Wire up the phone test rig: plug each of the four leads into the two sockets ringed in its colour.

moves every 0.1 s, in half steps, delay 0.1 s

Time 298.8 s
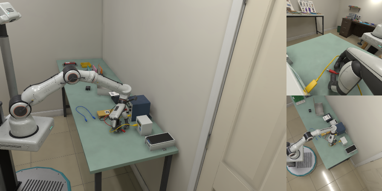C527 R485742584534591475430507429010t524544655i525590657m509562605r486557594l470555584e397643586

R502504496
hold
hold
R497502499
R497504499
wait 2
R499502498497500502500
R500502500493500504500
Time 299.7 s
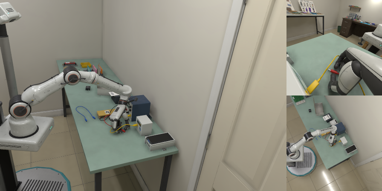C527 R486743584535590475431507428010t524544655i525589656m509562605r486557594l470555584e398644586

R500502500490500509500i500501501
R501500502484500516500
R503500501482500517500
R502502499481500515500
R499502498483500514500
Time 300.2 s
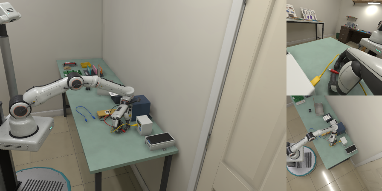C527 R486742584525590465431491428010t525545654i525590657m509562605r486557594l470555584e403656589

R500508500488500511500
R504502502500500500500i500499499
R503502501
R503502501
hold
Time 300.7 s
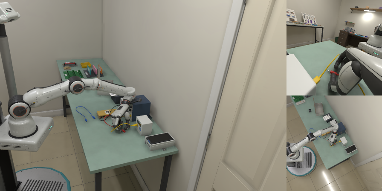C527 R486741583521590461431485429010t524544655i525590656m509562606r486557594l470555584e404662591

hold
R502500499500500500500
R499494498
R495488496
R489484495
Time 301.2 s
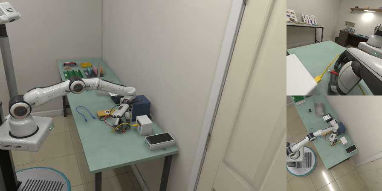C527 R486740584521590461431485429010t524544655i525589656m509562606r486557594l470555584e404662591

R489486495
R493494497
hold
hold
R497498499503500498500
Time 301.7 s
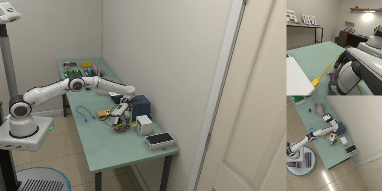C527 R485738583521590461431485429010t524544655i525589656m509562606r486557594l470555584e403658590

R497498499506500494500
R496498498510500491500
R496500498514500488500
R496498498516500484500
R496500501517500486500
